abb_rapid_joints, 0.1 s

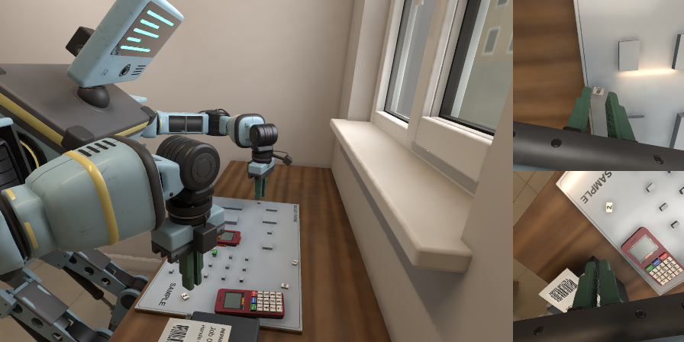R joints 135 59 -90 114 -82 96 -94, 477 -289 114, 0 0 -100, 52 86 0, 6. L joints 119 44 -82 98 86 -94 -144, 548 230 44, 0 0 -100, -32 -95 0, 21. Torso joints 280. Base. Camera 613 -682 460, -8 94 -34, 99 10 4
T_ROB_R: MoveAbsJ [134.6,59.1,-90.1,113.8,-82.0,95.7,-93.8], vmax, fine, tool0;
T_ROB_R: g_MoveTo 5.5;
T_ROB_L: MoveAbsJ [118.7,43.7,-82.2,98.3,86.1,-94.2,-144.5], vmax, fine, tool0;
T_ROB_L: g_MoveTo 20.6;
Set_torso [280.4];
Set_base [0.0,0.0,0.0];

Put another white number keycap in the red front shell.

T_ROB_R: MoveAbsJ [134.5,59.1,-90.1,113.8,-82.0,95.6,-93.8], vmax, fine, tool0;
T_ROB_R: g_MoveTo 7.8;
T_ROB_L: MoveAbsJ [117.4,43.7,-82.7,98.2,85.0,-93.0,-144.5], vmax, fine, tool0;
Set_base [0.0,-0.2,0.0];
